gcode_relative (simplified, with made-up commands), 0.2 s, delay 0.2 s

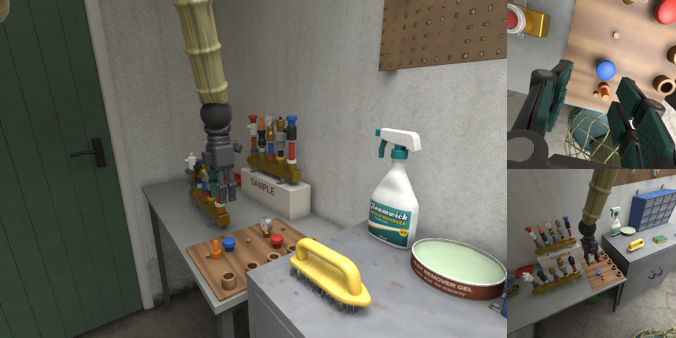R 676 -252 171, -1 0 -100, -68 -73 1, 50. Camera 15 -543 449, 92 27 -28, 27 -96 -4

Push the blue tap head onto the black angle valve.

G91 G1 X-9.6 Y-6.5 Z-37.6
